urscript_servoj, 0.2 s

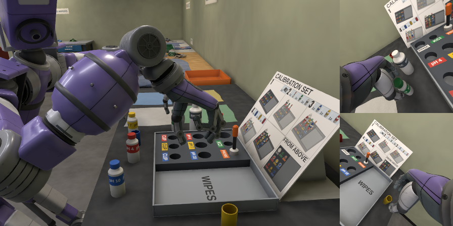R joints 97 59 -34 98 69 -91 16, 561 -324 234, 0 0 -100, 98 18 0, 44, tips 15 17 124, 24 76 125, 6 76 125, -10 40 66. L joints 120 59 -93 116 53 -75 74, 544 222 95, 0 0 -100, -98 -18 0, 47, tips 15 -16 125, 24 -77 126, 6 -78 125, -10 -40 66. Torso joints 384. Base. Camera 493 -816 480, 3 93 -36, 100 -4 -3
servoj([1.6929, 1.0261, -0.5994, 1.7110, 1.2113, -1.5962, 0.2820]) # right
rq_move(139) # right
set_thumb([0.015, 0.017, 0.124]) # right
set_index([0.024, 0.076, 0.125]) # right
set_middle([0.006, 0.076, 0.125]) # right
set_ring([-0.010, 0.040, 0.066]) # right
servoj([2.0953, 1.0286, -1.6319, 2.0314, 0.9326, -1.3010, 1.2858]) # left
rq_move(131) # left
set_thumb([0.015, -0.016, 0.125]) # left
set_index([0.024, -0.077, 0.126]) # left
set_middle([0.006, -0.078, 0.125]) # left
set_ring([-0.010, -0.040, 0.066]) # left
set_torso([0.384])
set_base([0.000, 0.000, 0.0000])

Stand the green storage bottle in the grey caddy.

servoj([1.6923, 1.0266, -0.6000, 1.7146, 1.2069, -1.5970, 0.2913]) # right
set_index([0.024, 0.075, 0.125]) # right
set_middle([0.006, 0.077, 0.125]) # right
set_thumb([0.015, -0.016, 0.124]) # left
set_index([0.024, -0.078, 0.126]) # left
set_ring([-0.010, -0.041, 0.066]) # left
